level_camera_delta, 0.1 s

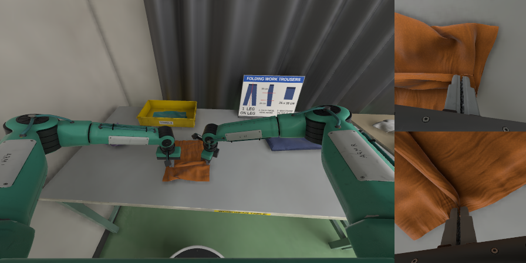R 61 607 424, 0 100 0, 43 0 90, 2. L -136 604 405, 0 100 0, -100 0 0, 2. Base. Head 0 42. Camera 630, 0 67 74, 100 0 0

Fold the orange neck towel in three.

R500496500500500500502 L500496500500500500501 B500500500
